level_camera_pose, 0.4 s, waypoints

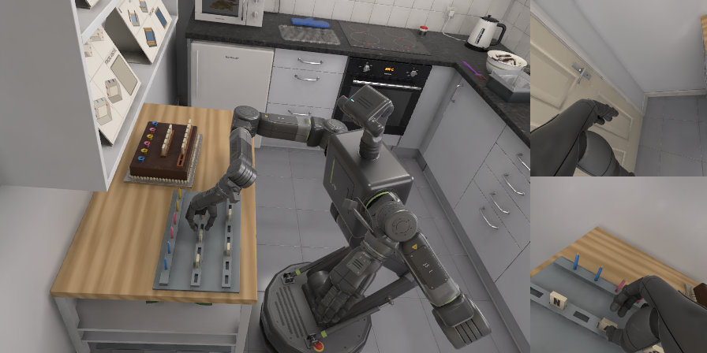R -87 924 825, -3 98 -21, -100 -4 -3, 20, tips 15 29 125, 24 64 125, 6 64 126, -10 40 66, -22 39 60. L 253 741 491, 0 100 1, 75 0 66, 96, tips 15 12 123, 21 -106 124, 4 -106 125, -13 -107 122, -28 -104 102. Base. Camera 999, 8 64 76, 99 -12 0
R478731456497598479400496497020t500500500i500500500m500500500r500500500l500500500 L563685373500600501575500566096t500500500i500500500m500500500r500500500l500500500 B500500500

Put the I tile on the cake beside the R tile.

R478736456497598479400496497012t500505499i499496500m500495499l500500499 L563685373500600500575500566096 B500499500
